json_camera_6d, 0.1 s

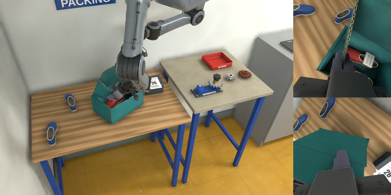R -136 -194 1442, -47 69 56, 32 -45 83, 0. L -200 -6 1411, -64 32 70, 39 -64 66, 8. Base. Camera 1083, 0 -76 -65
{"right": {"position": [-0.136, -0.194, 1.442], "rotation": [-0.822, -0.570, 0.008, 0.322, -0.453, 0.831], "gripper": 0.000}, "left": {"position": [-0.200, -0.006, 1.411], "rotation": [-0.662, -0.695, -0.282, 0.393, -0.642, 0.659], "gripper": 0.008}, "base": [0.000, 0.000, 0.000]}

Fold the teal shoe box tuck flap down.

{"right": {"position": [-0.132, -0.186, 1.447], "rotation": [-0.833, -0.554, 0.013, 0.321, -0.463, 0.826], "gripper": 0.000}, "left": {"position": [-0.202, -0.005, 1.410], "rotation": [-0.669, -0.699, -0.252, 0.376, -0.612, 0.696], "gripper": 0.031}, "base": [0.000, 0.000, 0.000]}
